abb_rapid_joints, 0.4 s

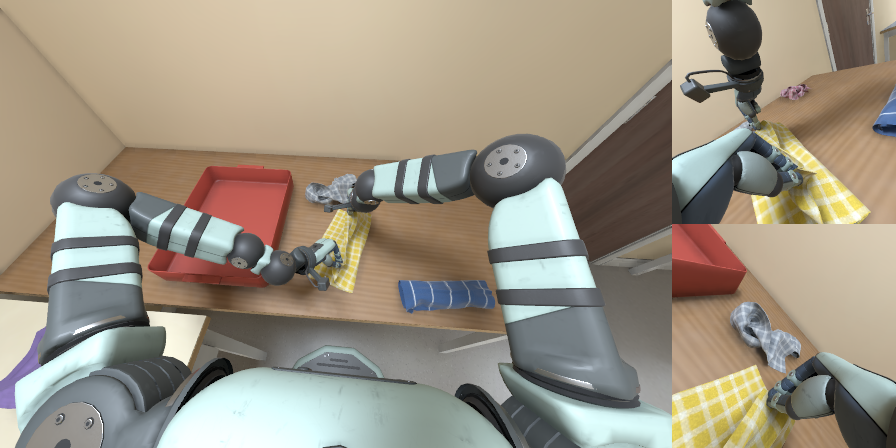R joints 114 0 44 89 39 13 -2, 571 1 75, 0 7 -100, 100 5 0, 0, tips 14 33 105, 18 39 104, 6 40 106, -8 36 47. L joints 101 40 48 136 7 46 -40, 392 24 75, 0 -46 -89, -95 27 -14, 0, tips 14 -31 106, 16 -42 105, 5 -39 105, -9 -36 47. Torso joints 716. Base. Head 5 55. Camera 127 8 638, 57 5 -82, 9 -100 0
T_ROB_R: MoveAbsJ [113.9,-0.2,44.2,89.1,38.8,12.7,-1.5], vmax, fine, tool0;
T_ROB_R: g_MoveTo 0.0;
T_ROB_R: Set_thumb [13.5,33.4,105.0];
T_ROB_R: Set_index [17.9,38.9,104.4];
T_ROB_R: Set_middle [6.1,40.4,106.3];
T_ROB_R: Set_ring [-8.2,35.7,46.8];
T_ROB_L: MoveAbsJ [101.4,39.8,48.1,135.8,6.9,45.8,-40.0], vmax, fine, tool0;
T_ROB_L: g_MoveTo 0.0;
T_ROB_L: Set_thumb [13.8,-31.0,105.5];
T_ROB_L: Set_index [16.4,-41.6,105.2];
T_ROB_L: Set_middle [5.5,-38.8,105.5];
T_ROB_L: Set_ring [-9.1,-36.4,46.6];
Set_torso [716.0];
Set_base [0.0,0.0,0.0];
Set_head [5.0,55.0];

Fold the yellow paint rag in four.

T_ROB_R: MoveAbsJ [110.3,-8.1,43.7,80.7,42.5,10.4,-0.9], vmax, fine, tool0;
T_ROB_R: Set_thumb [15.1,55.8,95.3];
T_ROB_R: Set_index [16.6,30.9,101.3];
T_ROB_R: Set_middle [3.2,28.5,98.9];
T_ROB_R: Set_ring [-8.1,34.9,47.5];
T_ROB_L: MoveAbsJ [93.7,49.2,46.3,134.0,-6.1,40.8,-54.3], vmax, fine, tool0;
T_ROB_L: Set_thumb [15.5,-55.4,94.7];
T_ROB_L: Set_index [16.2,-29.8,100.4];
T_ROB_L: Set_middle [3.5,-28.4,99.0];
T_ROB_L: Set_ring [-8.6,-36.0,46.9];
Set_torso [714.5];
Set_base [0.0,-0.1,0.0];
